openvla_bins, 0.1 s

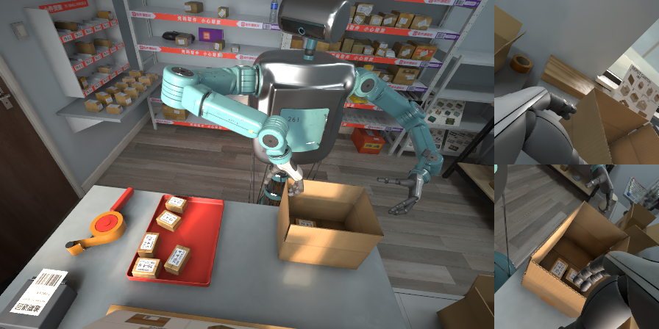R 105 69 732, -32 63 71, 93 37 10, 72, tips 16 3 125, 21 91 126, 4 90 126. L 491 105 795, -98 14 13, -5 -84 54, 96, tips 15 12 123, 21 -106 124, 4 -106 126. Base. Camera 797, 6 -75 -66

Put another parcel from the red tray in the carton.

111 132 128 124 129 129 175 128 128 128 128 127 128 128 128 128 128 128 128 128 128 128 255 128 128 128 128 128 128 128 128 128 128 128 128
